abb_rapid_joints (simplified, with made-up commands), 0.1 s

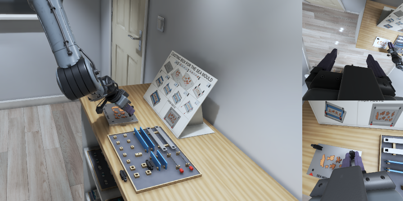R joints 14 41 -77 102 21 -43 49, 395 -115 62, 64 22 -74, 31 -95 -1, 16. L joints 153 49 -142 106 -83 35 131, 440 374 555, 0 0 -100, 0 -100 0, 94. Torso joints 726. Base. Camera -6 -1152 665, 39 81 -44, 91 -40 8
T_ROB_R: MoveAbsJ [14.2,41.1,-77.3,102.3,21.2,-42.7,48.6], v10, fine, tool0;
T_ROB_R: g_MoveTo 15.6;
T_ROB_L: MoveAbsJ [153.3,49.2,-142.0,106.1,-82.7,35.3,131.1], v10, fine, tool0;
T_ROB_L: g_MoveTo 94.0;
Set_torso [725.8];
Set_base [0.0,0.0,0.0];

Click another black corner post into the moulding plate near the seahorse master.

T_ROB_R: MoveAbsJ [8.7,31.8,-79.3,95.9,49.9,-41.0,36.2], v400, fine, tool0;
T_ROB_R: g_MoveTo 0.0;
T_ROB_L: MoveAbsJ [153.2,49.1,-142.0,106.1,-82.7,35.3,131.1], v10, fine, tool0;
